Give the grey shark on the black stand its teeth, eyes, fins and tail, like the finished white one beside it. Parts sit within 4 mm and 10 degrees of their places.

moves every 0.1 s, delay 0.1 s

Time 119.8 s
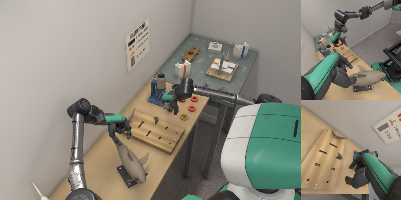C544 R518731472520597510429507570016t515525624i515568625m506544574r490541566l479539560e609696442 L469708414520595475429497430015t515475625i515432626m506457571r490459565l478461559e450679329

R478503499516488499500 L493497495510492514500m500500502
R476504499516488499500 L492499495511491514500m500500502
R473506500515488499500 L491502494511491515500m500499502
R471509501514489498500 L489504493510491515500
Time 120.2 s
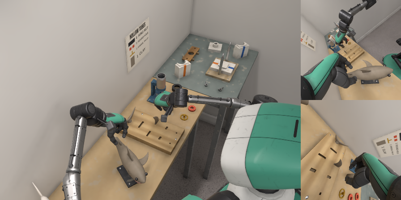C544 R510732473518593531420496559016t515525624i515568625m506544574r490541566l479539560e606697441 L466707413505599488437494422015t515475625i515432625m506457573r490459566l478461559e448678321

R477512501511492499500 L488507491510491514500
R485512500507495499500 L487509490510491513500
R494509500503498500500 L486510487510491513500
R498503500501499500500 L485510486509492512500
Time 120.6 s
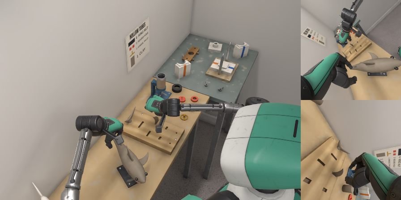C544 R500737474516586548413490548016t515525624i515568625m506544574r490541566l479539560e599699440 L459710410485599504450496414016t515475625i515432625m506456574r490459566l478461559e447678305

L486508487507494509500
L487505490505496506500
L492502494
hold
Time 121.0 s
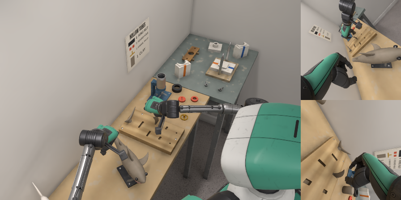C544 R500737474515586548413489547016t515525624i515568625m506544574r490541566l479539560e599699440 L454713406473595512457499410016t515475625i515432625m506456574r490459566l478461559e448678296

L500500500
hold
hold
R501508500500500499500t501505500i500495500 L500499500
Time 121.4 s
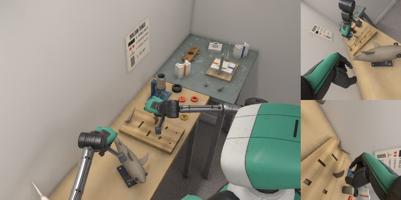C544 R500737474515586548413489547016t515525624i515568625m506544574r490541566l479539560e599699440 L453713406473595512457499410016t515475625i515432625m506456574r490459566l478461559e448678296

R501516500500499498500
R501518500t500505500i500495500
R501512501t500504500i500495500e500502500
R500508500t500504500i500495500e500500501
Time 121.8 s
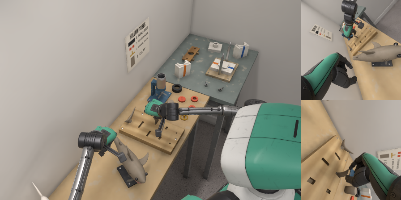C544 R500742474516586548412491546009t515530624i515564625m506544574r490541566l479539560e599701439 L453713406473596512457499410016t515475625i515432625m506456574r490459566l478461559e448678296

R500505500t500504500i500495500
Rt500504500i501495500
Rt500504500i501495500
Rt500505500i501495500
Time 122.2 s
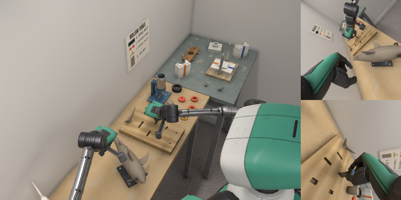C544 R500744474516586548412491546001t515535624i516558626m506544574r490541566l479539560e599701439 L453713406473595512457499410016t515475625i515432625m506456574r490459566l478461559e448678296

Rt500505500i501495500
Rt499505500i500495500
Rt500504498i500495498
Rt501508497i501490496m500500497r500500497l500500498
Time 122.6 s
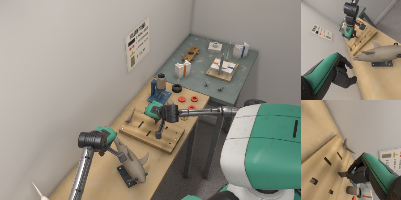C544 R500744474516586548412491546000t515538625i516555627m506544574r490541566l479539560e599701439 L453713406473595512457499410016t515475625i515432625m506456574r490459566l478461559e448678296

Rt502513494i502487494
Rt502516494i502491495m500500497r500500497l501500497
Rm500500497r500500497l501500497
R500499500t502513495i502489495m500500497r500500497
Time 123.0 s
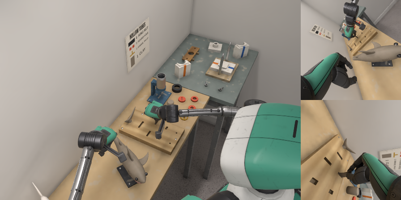C544 R500744474516586548412491546000t515538624i516553625m506544571r490540563l479539557e599701439 L453713406473596512457499410016t515475625i515432625m506456574r490459566l478461559e448678296

R500492499t502511496m500500497r500500497l500500498
R500483499m500500497r500500497l500500498
R501477497503499501500
R501477494506497501500m500500497r500501497l500501498
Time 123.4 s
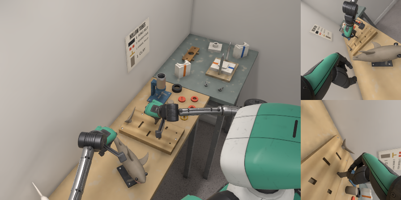C544 R500740474516586548412490546000t515539624i516554625m506544567r490540559l479539554e600699440 L453713406473596512457499410016t515475625i515432625m506456574r490459566l478461559e448678296

R502478486511493502500
R503478479515491503500m500500497l500501498 L502499501
R503480475517490504500 L507496505500502501500e499496506
R503483477517490505500m500501498r500501499l500501499 L514492510499505502500
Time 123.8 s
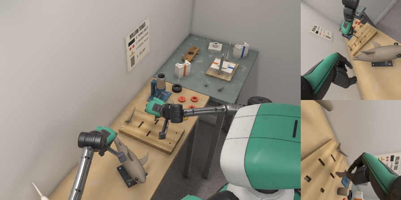C544 R501731468508577563409480535000t515539624i516554625m506544564r490541557l478541552e605699441 L454713406473596512457499410016t515475625i515432625m506456574r490459566l478461559e448678297

R502487480518491505500 L524486518497509504500
R502489481518491505500 L532481523495512505500
R502490482519492504500r499501499e508502500 L535477525494514505500
R502490483519493504500e507501500 L534476524493516505500
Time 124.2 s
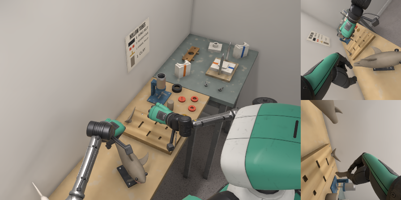C544 R501725461494560580407468517000t515539624i516554625m506545563r490542556l478541551e610700441 L463707413469594511446492417016t515475625i515432625m506456574r490459566l478461559e447676311

R502490483519494505500 L533478521493517505500
R501490483520495505500 L531478520494518505500
R501491483520495504500 L531480518495518504500
R500491483520496504500 L531479519495518503500e512485538
